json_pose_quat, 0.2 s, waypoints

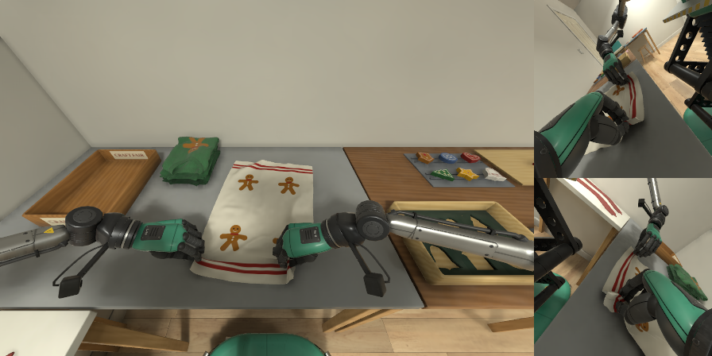R 319 -57 24, 1 15 -99, 3 99 15, 0, tips 17 43 122, 21 58 125, 4 58 125, -13 54 122, -28 55 109. L 329 182 32, 3 -36 -93, -8 93 -36, 0, tips 16 -46 121, 20 -57 125, 4 -55 123, -13 -52 122, -28 -54 109. Base. Head 0 36. Camera 150 0 482, 71 0 -70, 0 -100 0
{"right": {"position": [0.319, -0.057, 0.024], "rotation": [0.001, 0.016, 0.997, 0.077], "gripper": 0.000, "thumb": [0.017, 0.043, 0.122], "index": [0.021, 0.058, 0.125], "middle": [0.004, 0.058, 0.125], "ring": [-0.013, 0.054, 0.122], "little": [-0.028, 0.055, 0.109]}, "left": {"position": [0.329, 0.182, 0.032], "rotation": [0.006, -0.043, 0.982, -0.186], "gripper": 0.000, "thumb": [0.016, -0.046, 0.121], "index": [0.020, -0.057, 0.125], "middle": [0.004, -0.055, 0.123], "ring": [-0.013, -0.052, 0.122], "little": [-0.028, -0.054, 0.109]}, "base": [0.000, 0.000, 0.000], "head": [-0.001, 0.630]}

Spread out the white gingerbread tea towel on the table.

{"right": {"position": [0.318, -0.056, 0.016], "rotation": [0.003, 0.019, 0.999, 0.046], "thumb": [0.017, 0.055, 0.117], "index": [0.020, 0.048, 0.122], "middle": [0.004, 0.053, 0.123], "ring": [-0.013, 0.053, 0.122]}, "left": {"position": [0.331, 0.183, 0.025], "rotation": [0.005, -0.041, 0.983, -0.181], "thumb": [0.018, -0.060, 0.114], "index": [0.020, -0.044, 0.120], "middle": [0.004, -0.052, 0.122]}}
